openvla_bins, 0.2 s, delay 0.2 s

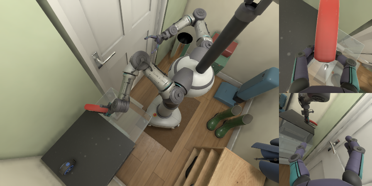R 59 -278 750, -78 57 -24, -44 -78 -44, 77, tips 0 -44 96, 8 44 97, -8 44 97. L -186 98 727, -58 23 78, 14 -92 37, 22, tips 0 16 95, 8 -17 97, -8 -17 96. Camera 1708, 1 -38 -92

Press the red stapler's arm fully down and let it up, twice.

109 151 132 146 110 131 237 128 128 128 128 128 128 128 128 128 144 119 124 128 139 154 20 128 128 128 128 128 128 128 128 128
